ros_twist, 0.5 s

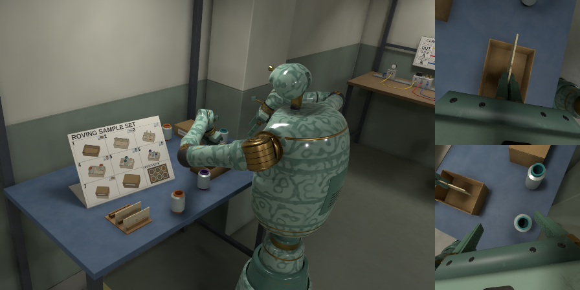R 427 -337 166, 43 25 -87, 51 -86 0, 110. L 479 -100 108, -2 -44 -90, -100 5 0, 2. Base. Camera -463 1256 937, 51 -74 -44, -80 -60 9

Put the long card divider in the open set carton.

right_twist: {linear: {x: 0.000, y: 0.000, z: 0.000}, angular: {x: 0.00, y: 0.00, z: 0.00}}
right_gripper: {position: 0.110}
left_twist: {linear: {x: -0.005, y: -0.003, z: -0.019}, angular: {x: 0.00, y: 0.00, z: 0.00}}
left_gripper: {position: 0.000}
cmd_vel: {linear: {x: 0.000, y: 0.000}, angular: {z: 0.000}}
